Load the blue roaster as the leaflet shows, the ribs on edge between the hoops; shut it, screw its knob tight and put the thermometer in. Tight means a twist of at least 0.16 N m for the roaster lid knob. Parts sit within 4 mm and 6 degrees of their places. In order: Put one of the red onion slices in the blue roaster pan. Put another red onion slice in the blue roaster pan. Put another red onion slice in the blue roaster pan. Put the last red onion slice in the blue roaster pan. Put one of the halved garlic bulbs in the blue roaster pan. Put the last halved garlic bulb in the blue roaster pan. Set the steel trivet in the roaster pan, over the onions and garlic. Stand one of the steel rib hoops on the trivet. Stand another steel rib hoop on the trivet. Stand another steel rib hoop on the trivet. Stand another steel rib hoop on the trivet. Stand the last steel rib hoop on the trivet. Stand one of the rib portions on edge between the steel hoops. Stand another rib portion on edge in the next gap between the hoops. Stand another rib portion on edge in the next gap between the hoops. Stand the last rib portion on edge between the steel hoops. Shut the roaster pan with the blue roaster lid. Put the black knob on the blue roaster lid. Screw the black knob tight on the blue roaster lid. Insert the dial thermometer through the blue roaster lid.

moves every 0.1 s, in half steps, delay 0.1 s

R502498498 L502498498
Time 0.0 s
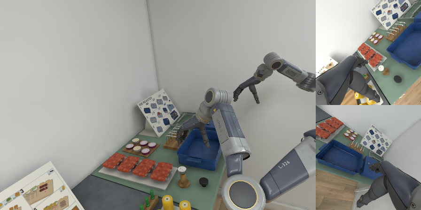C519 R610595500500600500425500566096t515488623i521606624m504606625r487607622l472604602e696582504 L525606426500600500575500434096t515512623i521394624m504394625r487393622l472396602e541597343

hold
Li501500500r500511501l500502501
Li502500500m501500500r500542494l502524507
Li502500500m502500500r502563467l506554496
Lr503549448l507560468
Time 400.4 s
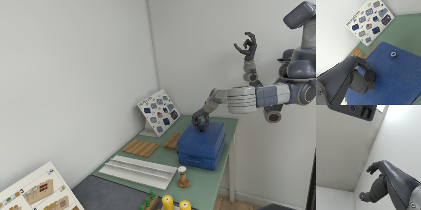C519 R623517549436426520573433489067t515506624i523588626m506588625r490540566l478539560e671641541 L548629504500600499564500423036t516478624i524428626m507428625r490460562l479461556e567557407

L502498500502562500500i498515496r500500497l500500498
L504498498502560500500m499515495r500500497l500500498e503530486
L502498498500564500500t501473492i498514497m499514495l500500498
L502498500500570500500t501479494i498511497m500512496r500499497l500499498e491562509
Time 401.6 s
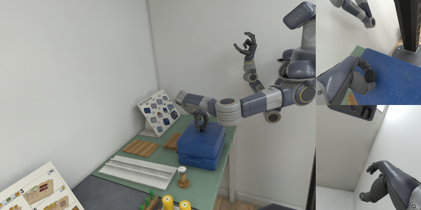C519 R623517550436426520573433489067t515506624i523588626m506588625r490540566l478539560e671641541 L548629504501600501409501458036t516479624i524428626m506428626r490457556l478458551e560575434

L504498500498528502500t501476494m500513496
Lt501473492i498514496m499514495
L502498498t501471491i498515496m499515495
Lt501477494i498512497m500512496
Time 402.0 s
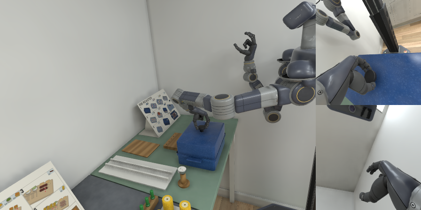C519 R623517549436426520574433489067t515506624i523588626m506588625r490540566l478539560e671641541 L548629504501600500402501478036t516479624i524429626m506429626r490457556l478458551e560575438

L502498500500498500500t500490498i499505499m500505498
L502498500500496500500t500501500i500499500m501500500
L502498498500492500500t500502500i500498500m500498500
L502498498500484500500t500503500i500497500m500497500e502496482
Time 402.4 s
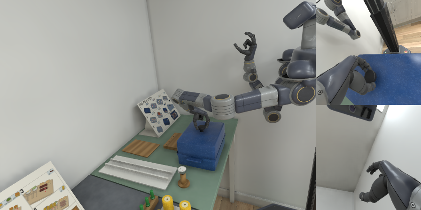C519 R623517550436426520574433489067t515506624i523588626m506588625r490540566l478539560e671641541 L548629504501600500403501475040t516481624i524427626m507427626r490457556l478458551e560575437

L502500498500458502500t500503500i500496500m500496500
L502500498500426502500t500505500i500494500m500494500r500501502l500501501e510504421
L502498498502406500500r500502506l501502505
L502498498502402500500t500502500i500498500r500501504l500501504e524502406
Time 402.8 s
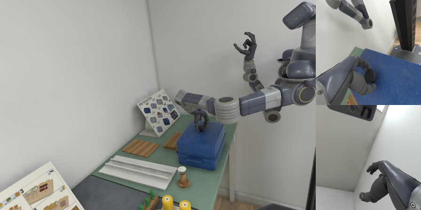C519 R623517550436426520574433489067t515506624i523588626m506588625r490540566l478539560e671641541 L548629504500600500427500431050t515486624i524421626m507421626r490458558l478459553e562575422

L502498498500402500500r501503504l501502504
L504498500500402500500r501502504l501502503e526466428
L504498502502412500500l501501503e522444446
L504498500502426500500r500500502e515432471
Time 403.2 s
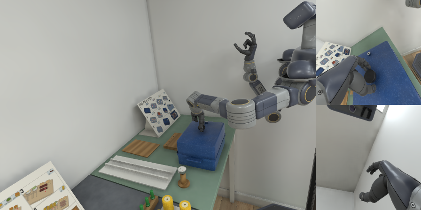C519 R623517549436426520574433489067t515506624i523588626m506588625r490540566l478539560e671641541 L548629504500600500491500400051t515486624i524421626m507420626r491461564l479462558e567568406

L504498500500434502500t500499500r499500501l500500501
L502500500500438502500r499499501l500500501e505432507
L504498500502442500500r500499501l500500501e501468510
L506498501500444498500r500499501e495506506
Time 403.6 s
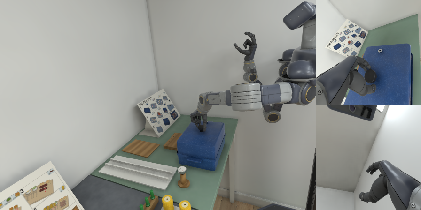C519 R623517550436426520574433489067t515506624i523588626m506588625r490540566l478539560e671641541 L548629504500600500538500407051t515486624i524421626m507420626r490460565l479461559e568555406

L504500500500442500500e491528507
L500500500500434502500r500500501
L500498500500426500500
L500496502500418500500
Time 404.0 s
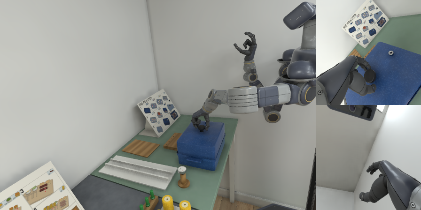C519 R623517549436426520574433489067t515506624i523588626m506588625r490540566l478539560e671641542 L548630504501600500578500437050t515486624i524421626m507420626r490460566l479461559e566559410

L502498502500410502500
L502498502500404502500e472510596
L502498500498400500500
L504500498498422500500
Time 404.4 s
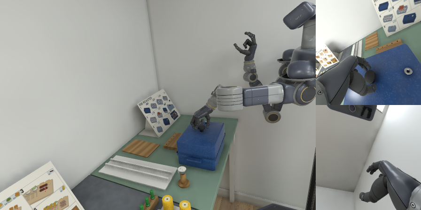C519 R623517550436426521574433489067t515506624i523588626m506588625r490540566l478539560e671641541 L548629504500600501600500504050t515486624i524421626m507420626r490460566l479461559e560563429

L504500498498464500500
Le500492516
Re500500502
hold
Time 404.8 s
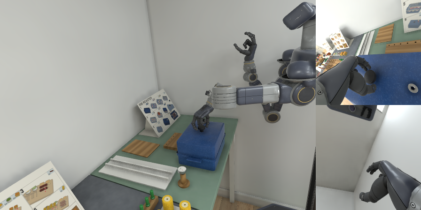C519 R623517550436426520574433489067t515506624i523588626m506588625r490540566l478539560e671641542 L548629504500600500598500520050t515486624i524421626m507420626r490460566l479461559e560563434

hold
hold
L502500500500504500500t500496500i500505500m500505500
L502500500500508500500t500495500m500506500
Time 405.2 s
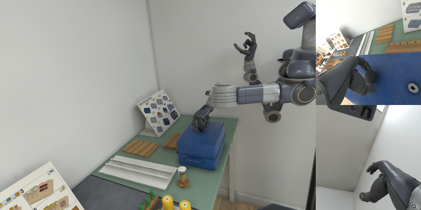C519 R623517550436426520574433489067t515506624i523588626m506588625r490540566l478539560e671641541 L548629504500600500598500518048t515485624i524422626m506421626r490460566l479461559e560563434

L502500498500514500500i500506500m500506500
L502500498500526500500t500496500i500506500m500506500
L502500498500554500500t499496500i500506500m500506500
L502498498500582500500t500496499i499503499m500503499e517488417
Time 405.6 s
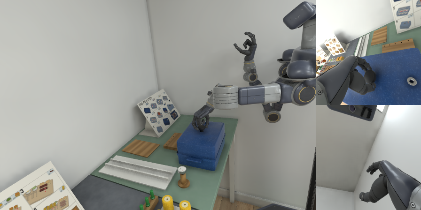C519 R623517550436426520574433489067t515506624i523588626m506588625r490540566l478539560e671641542 L548630504500600500600500494038t516481625i524428626m506428626r490460566l479461559e561562427

L504498498500594500500t500485497i499507498m500507497r500499498l500499498
L504500498500596500500t501474493i498512497m499511495r500500497l501500497e529488417
L504498498502586500500t501472492i498515496m499514495r500500497l501500497e527482436
L504498498502574500500t501472492i498516496m500515495r500500497l501499497e522474458
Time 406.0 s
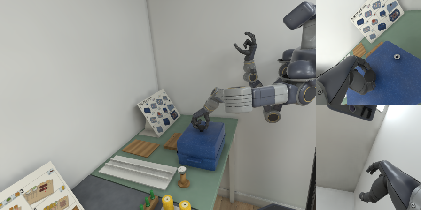C519 R623517549436426520574433489067t515506624i523588626m506588625r490540566l478539560e671641541 L548630504500600499573500431036t516479624i524428625m506428625r490460563l479461557e566559409

L502498498502566500500r500500497l500500498
L502498498500562500500r500500497l500500498
L502498500500562500500r500500497l500500498
L502498500502562498500e499544490
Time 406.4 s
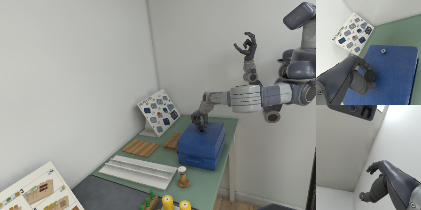C519 R623517550436426520574433489067t515506624i523588626m506588625r490540566l478539560e671641542 L548630504499600499531499405035t516479624i524429625m506428625r490460560l479460554e568560405

L502498498502566498500r500499497l500499498
L502498500500572500500e488562519
L502498500500578500500
L502498500500588500500r499499499l500499499e478542554
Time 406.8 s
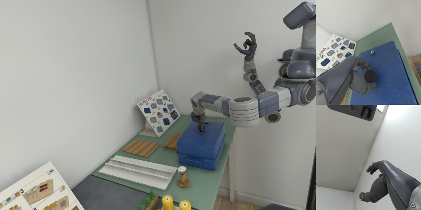C519 R623517550436426520574433489067t515506624i523588626m506588625r490540566l478539560e671641542 L548630504500600500478500403035t516479624i524429625m506428625r491459557l479460552e566572408

L502498498500596500500
L502498500500598500500e472514592
L502498500500598500500r500498499
L502498498500598502500e481488605
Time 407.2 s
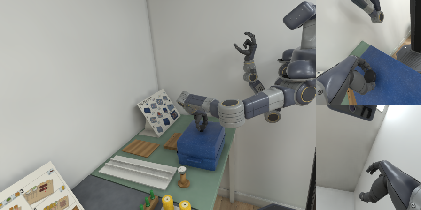C519 R623517550436426520573433489067t515506624i523588626m506588625r490540566l478539560e671641542 L548630504501600500418500443035t516479624i524429625m506428625r490458556l478459551e561576426

L502496500500582500500
L502496500500542500500
hold
L502496498500502502500
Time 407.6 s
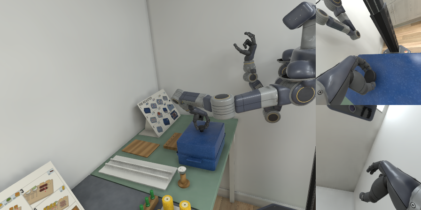C519 R623517550436426520574433489067t515506624i523588626m506588625r490540566l478539560e671641542 L548630504501600500403501477035t516479624i524429625m506429625r490457556l478459551e560574437

hold
hold
hold
hold
Lt500472492
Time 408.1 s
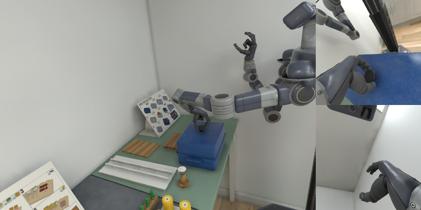C519 R623517550436426520574433489067t515506624i523588626m506588625r490540566l478539560e671641542 L548630504500600500402500478035t516479624i524429625m506429625r490457556l478459551e560574437

L500494498
hold
hold
hold
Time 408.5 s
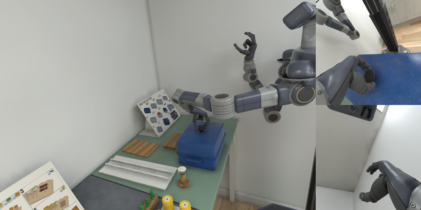C519 R623517550436426520573433489067t515506624i523588626m506588625r490540566l478539560e671641542 L547630504500600500402500478035t515479624i524429625m506428625r490457556l478459551e560574437

L504496498500498500500t500476494i499513497m499512496
L504496498500494500500t500490498i499505499m500505499
L504494500500490500500t501500500i500499500m500499500
L504496500500480500500t501502500i500498500m500498500
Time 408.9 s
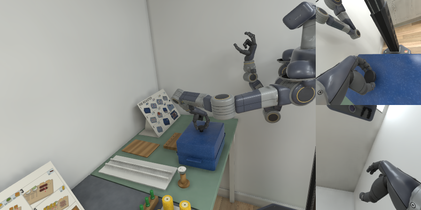C519 R623517550436426520574433489067t515506624i523588626m506588625r490540566l478539560e671641542 L547629504500600500404500474038t515480624i524428625m506427626r490457556l478459551e560574436

L504498500500448500500t501503500i500497500m500497500e505502448
L502500498500418500500t501503500i500496500m500496500
L502498496500404500500t501505500i500494500m500494500r500502503l500500502e520506404
L502498498502400500500t500504500r500501503l500501503e526496404
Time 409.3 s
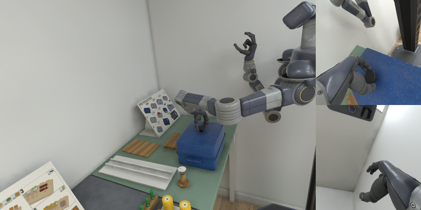C519 R623517550436426520574433489067t515506624i523588626m506588625r490540566l478539560e671641541 L548629504500600499431499427047t516484624i524423626m506423626r490457557l478459551e562575420

L502500498502402500500t499502500r500502506l501502506
L504500500500404500500r500501504e525468434
L504498502502416500500t500499500l500500503e518434458
L504498500502428502500r500500502l500500502
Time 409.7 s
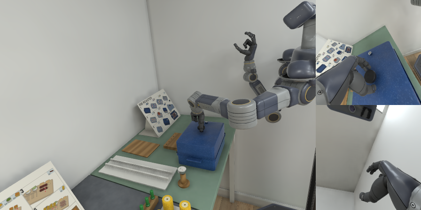C519 R623517549436426520574433489067t515506624i523588626m506588625r490540566l478539560e671641541 L548629504500600500496500400051t515486624i524421625m506420626r490459562l479461557e567567405

L504500498500434502500r500500502l500500502
L504500500500440500500r500500502e503444508
L504500500500442500500r500500502e499480508
L504500500500442500500e493518505
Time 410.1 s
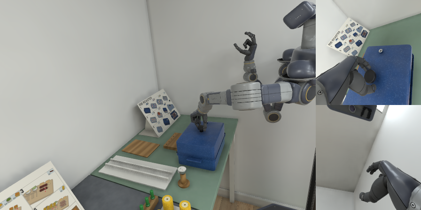C519 R623517550436426520574433489067t515506624i523588626m506588625r490540566l478539560e672641541 L548629504500600499542500409050t515486624i524421625m506420626r490459565l478461559e568555406

L502498500500438500500e489530511
L500498500500432500500r500501501
L502498502500426500500
L502498502500414502500e473506570
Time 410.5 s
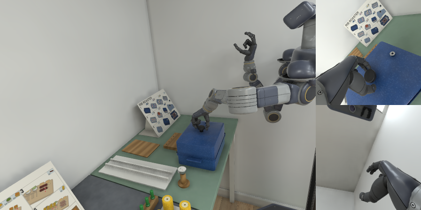C519 R623517549436426520574433489067t515506624i523588626m506588625r490540566l478539560e671641541 L548629504501600500581499441050t515486624i524421625m506420626r490460566l478461559e565560411

L502498502500404502500
L502498500500402500500e475512602
L502498500498406500500
L502498498498440500500
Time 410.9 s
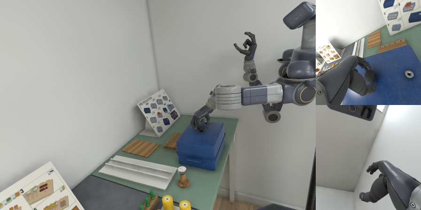C519 R623517550436426520574433489067t515506624i523588626m506588625r490540566l478539560e671641542 L547629504500600501599500510050t515486624i524421625m506420626r490460566l478461559e560563431

L504500498498478500500
hold
hold
hold
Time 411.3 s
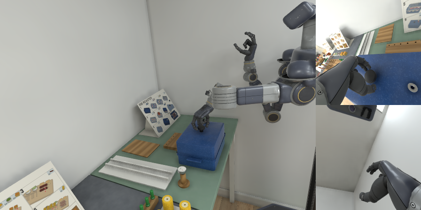C519 R623517549436426520574433489067t515506624i523588626m506588625r490540566l478539560e671641542 L548629504500600500598500520050t515486624i524421625m506420626r490460566l478461559e560564434

hold
L502500500
L502502500
hold
hold
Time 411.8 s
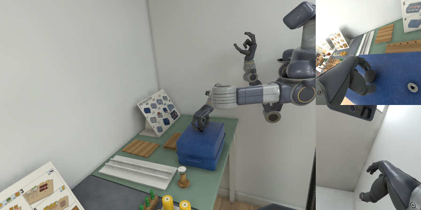C519 R623517550436426520574433489067t515506624i523588626m506588625r490540566l478539560e671641542 L548630504500600500598500520050t515486624i524421625m506420626r490460566l478461559e560564434

L502498500
hold
L502498500500502500500t500495500i500505500m500506500
L502500500500506500500
L502500498500510500500t500495500i500505500m500506500
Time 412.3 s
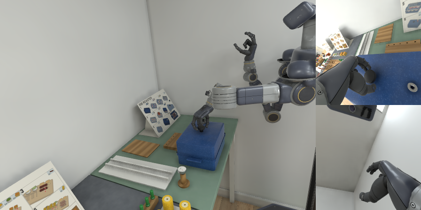C519 R623517550436426520574433489067t515506624i523588626m506588625r490540566l478539560e671641542 L548630504500600500598500517043t515482625i524424626m506425626r490460566l478461559e560564433

L502500498500516500500t500496500i500506500m500506500
L502498498500536500500t500496500m500501499e505486468
L504500498500572500500i499502500m500503499
L504500498500594500500t500486497i499506498m500508497r500499498l501500499e522484408
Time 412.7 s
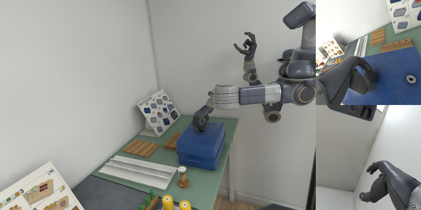C519 R623517550436426520574433489067t515506624i523588626m506588625r490540566l478539560e671641542 L547630504500600500599500486039t516480625i524427626m506426626r490460566l478461559e561562424

L504498498500600500500t501475493i498511497m500513496r500500497l501500497
L504500498502594500500t502472491i498514496m500515495r500500497e530478425
L502500498502578500500t501472492i498515497m500516495r500500497l500500498
L502498500500566500500t501473492m500517495r500500497l500500498e515486469
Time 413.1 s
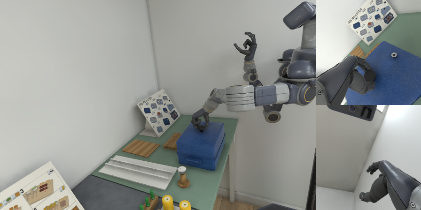C519 R623517549436426520574433489067t515506624i523588626m506588625r490540566l478539560e671641542 L548630504500600499567500426036t516478624i524428625m506427625r490460563l479460556e567557409

L502498500500562498500r500500497l500499498
L502498498502560498500r500500497l501499498
L502498498502560500500
L502498500500562502500t500479494i499511497m500512496r500499497l500499498e499586492
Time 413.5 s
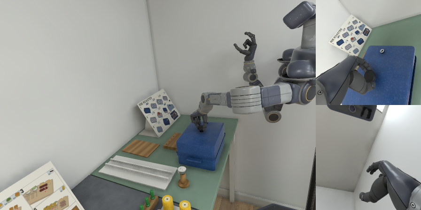C519 R623517550436426520573433489067t515506624i523588626m506588625r490540566l478539560e672641541 L548630504500600500527500404035t517478624i524428626m506428626r490460559l479459554e568561404

L504498500502550500500l500500498
L504498500502524500500t498476493i499512497m500513496l500500498e500544502
Lt497473492i499514497m500514496r499499499l500499499
L506498501500502500500t496472491m500514495
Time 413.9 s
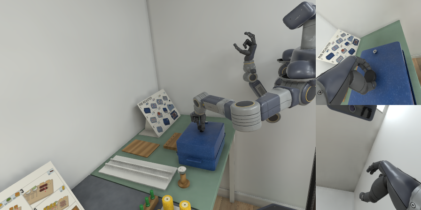C519 R623517549436426520573433489067t515506624i523588626m506588625r490540566l478539560e671641542 L547630504500600500505501400035t519479624i524428625m506428626r490459557l479459551e568572404

Lr500499499
Lt496472491r500498499
hold
L502498500500500500500t497486497i499507499m500507498r499500500
L502498500500498500500t500501500i500501500m500501500r500501500
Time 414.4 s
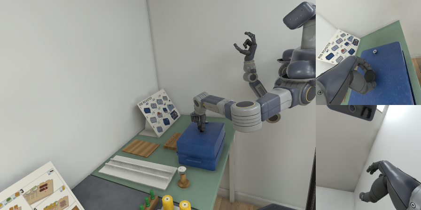C519 R623517549436426520574433489067t515506624i523588626m506588625r490540566l478539560e671641542 L548630504500600501505501400036t519479624i524428626m506428626r490457556l478458551e568572403

L502498500498494502500t500501500i500499500m500499500
L502498500498488502500t500502500i500497500m500497500
L502500500500472500500t500503500i500496500m500496500
L502500498500452500500t499506500i500494500m500494500r500501502l500501501
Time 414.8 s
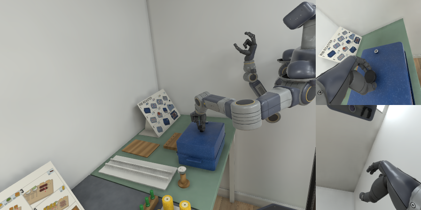C519 R623517550436426520574433489067t515506624i523588626m506588625r490540566l478539560e671641542 L547630504500600500518500402042t519482625i525425626m506425626r490458556l478458551e568569403

L504498498500438500500t498505500r500503503l501502505
L504498500500434500500t497502500i499497500r500501506l500501503e492472517
Re500500498 L504498502500432500500l501502503
L504500502500430500500r500501503l501502503
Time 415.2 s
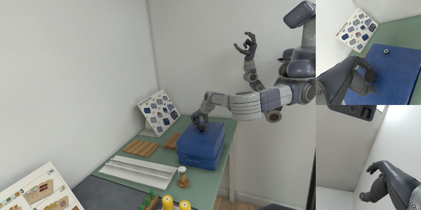C519 R623517549436426520574433489067t515506624i523588626m506588625r490540566l478539560e672641541 L548630504500600500562499421051t516486625i524421626m506420626r490460562l478460555e567563406

L502500502500422500500r500500502e477508550
L500496502500408502500r500500502l500500502
L502498500500398502500r500500502e470512599
L504498500500394500500r500500502l500500501
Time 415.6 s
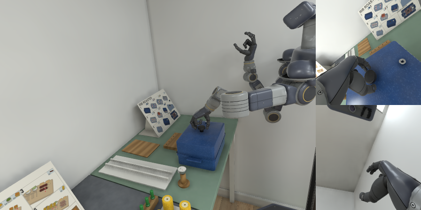C519 R623517549436426520573433489067t515506624i523588626m506588625r490540566l478539560e671641541 L548630504500600501598500478051t516486625i524420626m506420626r490460564l479461558e562566421

L504498500498410500500l500500501e484514599
L504500500498452500500l500500501
L504500498498486500500
hold
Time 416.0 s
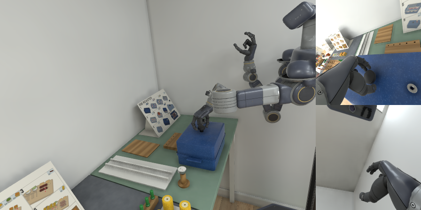C519 R623517550436426521574433489067t515506624i523588626m506588625r490540566l478539560e671641541 L548630504500600500598500519051t516486625i524420626m506420626r490460566l479461559e560568433

hold
hold
L502500500500504500500t499497500i500503500m501503500
L502500500500508500500t499495500i500505500m501506500
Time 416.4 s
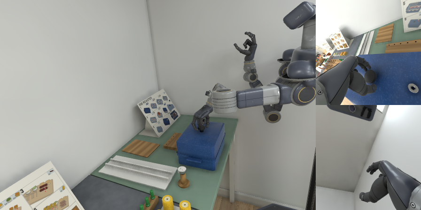C519 R623517550436426520574433489067t515506624i523588626m506588625r490540566l478539560e671641541 L548630504500600500598500518049t515485625i524421626m506421626r490460566l479461559e560568433

L502498500500514500500t500495500i500505500
L502498498500524500500t500495500i500506500m500506500
L502498498500548500500t500496500i500506500m500506500e507488452
L502500498500572500500t500501500i500503500m500501499
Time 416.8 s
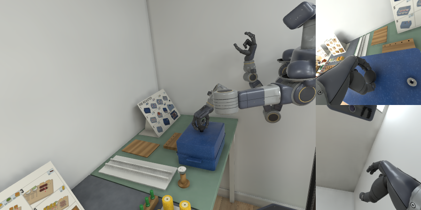C519 R623517550436426520574433489067t515506624i523588626m506588625r490540566l478539560e671641541 L548630504500600500600500496039t515481625i524427626m507427626r490460566l479461559e560566427

L502500498500582500500t500490498i499505499m500505498r500499499e521490418
L504498498502584500500t500478494i499510497m500510496r500500497l501499498
L504498500502584498500t501470491i499514496m499514495e528488428
L504498502502578498500t498472492i499515496r500500497l501499497
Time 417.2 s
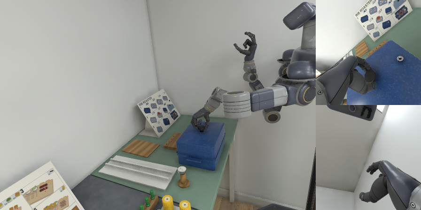C519 R623517549436426520574433489067t515506624i523588626m506588625r490540566l478539560e670642542 L547630504500600499578499438036t519479624i523427625m506429625r490460563l479461558e565564410

L504496502502550500500i499516496r500500497
Lt494473492r500500497l500500498
Lt491474492m501511496r500500497l500500498
hold
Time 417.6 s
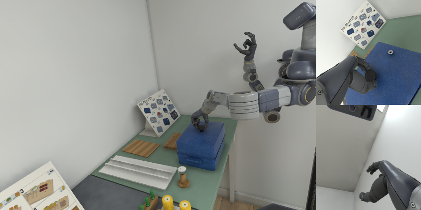C519 R623517550436426520574433489067t515506624i523588626m506588625r490540566l478539560e670642542 L547630504500600500564500423035t522478624i524427625m504430625r490460560l479460554e567563406

Lt493480495i499512498m501508498l500500499
L506498503500498500500t497493499i500504499m501503499r500500501
L506498503500492502500t500501500i500499500m500499500l500500501
L506496503500490502500t500502500i500498500m500498500
L504494500500492500500t500503500i500497500m500497500
